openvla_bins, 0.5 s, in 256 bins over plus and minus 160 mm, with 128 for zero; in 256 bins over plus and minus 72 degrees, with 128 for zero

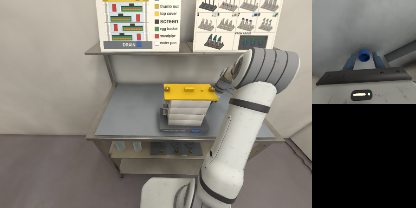R 352 -2 774, -15 66 73, -52 58 -63, 52. Base. Head 1 43. Camera 572, 0 -73 -68

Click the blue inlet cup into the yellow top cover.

128 131 130 128 128 128 27 128 128 128 128 128
